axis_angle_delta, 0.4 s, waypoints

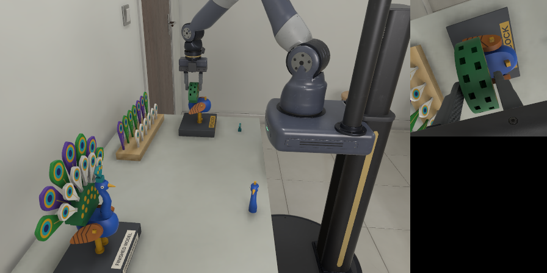R 458 -224 947, 0 -1 -100, -100 0 0, 45. Base. Camera 297 1065 1392, 8 -88 -46, -100 -9 0

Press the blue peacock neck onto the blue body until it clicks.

position: 0.0 0.0 1.2; rotation: 0.98 0.21 -0.02 0.4
base: 0.0 0.0 0.0
